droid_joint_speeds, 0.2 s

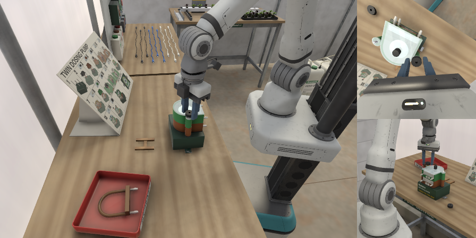R joints -37 15 112 -1 53 168, 424 274 163, 0 -1 -100, -76 65 -1, 35. Torso joints 484. Base. Camera 388 801 575, 10 -76 -64, -99 -16 3

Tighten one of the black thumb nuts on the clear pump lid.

[-0.01, -0.01, 0.01, -0.01, -0.02, -0.99, 0.63, 0.000, 0.000, 0.000, 0.00]
